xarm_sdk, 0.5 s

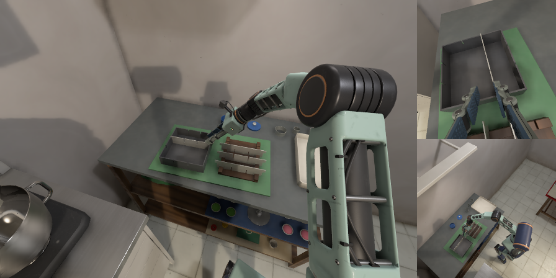R 458 476 123, -20 60 -78, 95 32 1, 31. Base. Head 33 46. Camera -13 179 684, 58 38 -72, 55 -84 0
arm.set_servo_cartesian([457.9, 476.2, 122.6, 179.4, -38.8, 109.1])
arm.set_gripper_position(191)
base.move(0.0, 0.0, 0.0)
head.move(33.3, 45.8)

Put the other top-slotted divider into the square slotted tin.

arm.set_servo_cartesian([480.0, 363.8, 123.8, 179.9, -38.3, 108.8])
base.move(0.0, 0.1, 0.0)
head.move(33.2, 45.7)
